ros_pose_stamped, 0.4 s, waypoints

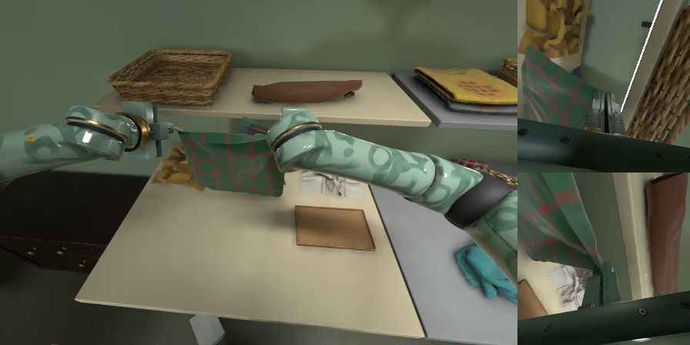R 550 -21 1120, 85 2 -52, 52 1 86, 2. L 543 280 1121, 86 1 -51, 51 1 86, 2. Base. Head 6 46. Camera 135 8 1409, 69 7 -72, 10 -99 0
right_pose: {position: {x: 0.5499, y: -0.0205, z: 1.1200}, orientation: {x: 0.611, y: 0.621, z: 0.351, w: 0.343}}
right_gripper: {position: 0.0018}
left_pose: {position: {x: 0.5429, y: 0.2798, z: 1.1214}, orientation: {x: 0.610, y: 0.618, z: 0.351, w: 0.350}}
left_gripper: {position: 0.0019}
base: {forward: 0.0000, left: 0.0000, turn_left: 0.000}
head: {pan: 0.101, tilt: 0.800}

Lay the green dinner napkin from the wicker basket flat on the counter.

right_pose: {position: {x: 0.4418, y: -0.0232, z: 1.0261}, orientation: {x: 0.671, y: 0.685, z: 0.205, w: 0.197}}
right_gripper: {position: 0.0034}
left_pose: {position: {x: 0.4358, y: 0.2791, z: 1.0263}, orientation: {x: 0.674, y: 0.681, z: 0.203, w: 0.203}}
left_gripper: {position: 0.0029}
